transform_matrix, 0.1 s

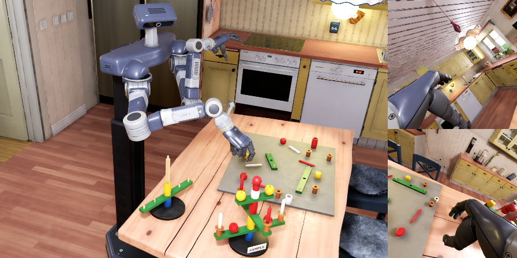R 607 -273 228, 2 19 -98, 99 -12 0, 48, tips 15 15 124, 24 78 126, 6 78 125, -10 40 66, -21 39 59. L 338 299 479, 38 66 -64, -32 -55 -77, 96, tips 15 12 123, 21 -106 124, 4 -106 125, -13 -107 122, -28 -104 102. Base. Camera 984 -1628 1063, -35 81 -46, 91 42 4
right matrix: 0.122 0.992 0.024 0.607 0.973 -0.124 0.193 -0.273 0.194 0.000 -0.981 0.228; gripper: 0.048; thumb: 0.015 0.015 0.124; index: 0.024 0.078 0.126; middle: 0.006 0.078 0.125; ring: -0.010 0.040 0.066; little: -0.021 0.039 0.059
left matrix: 0.865 -0.325 0.382 0.338 -0.502 -0.554 0.664 0.299 -0.004 -0.767 -0.642 0.479; gripper: 0.096; thumb: 0.015 0.012 0.123; index: 0.021 -0.106 0.124; middle: 0.004 -0.106 0.125; ring: -0.013 -0.107 0.122; little: -0.028 -0.104 0.102
base: 0.000 0.000 0.000

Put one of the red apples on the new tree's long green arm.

right matrix: 0.174 0.984 0.028 0.605 0.972 -0.176 0.158 -0.227 0.161 0.000 -0.987 0.205
left matrix: 0.865 -0.326 0.382 0.338 -0.502 -0.554 0.664 0.299 -0.005 -0.766 -0.643 0.479
